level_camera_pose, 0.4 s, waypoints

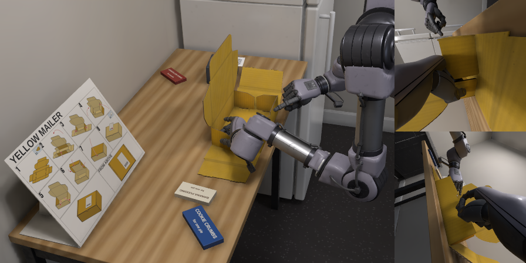R 234 910 1428, -76 64 10, -55 -56 -62, 0, tips 33 78 95, 26 110 121, 5 40 64, -11 37 59, -27 36 55. L 30 918 1278, -63 53 56, -61 10 -78, 0, tips 14 -36 124, 20 -48 125, 5 -50 124, -11 -51 122, -36 -84 111. Base. Camera 1809, -4 57 82, 100 7 0
R559728607424564510445444438000t500500500i500500500m500500500r500500500l500500500 L508729569437553556439510422000t500500500i500500500m500500500r500500500l500500500 B500500500

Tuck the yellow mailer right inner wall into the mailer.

R565715629432573500450454426000t501501500l500499501 L508731570436553556439509422000t504482493i499511495m500504498r500503499l499497499
